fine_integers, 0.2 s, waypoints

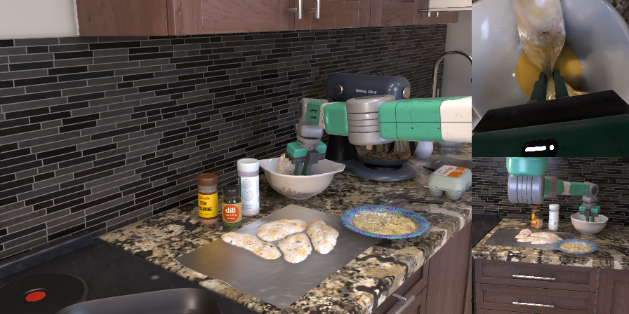R 682 -259 45, 24 -9 -97, -38 -92 -1, 15. Base. Camera -110 920 502, 64 -72 -26, -75 -66 -2
68192,-25875,4514,30113,-5981,3991,1533,0,0,0

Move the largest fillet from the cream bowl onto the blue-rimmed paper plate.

68203,-25858,5961,30091,-5991,3993,1164,-2,25,1
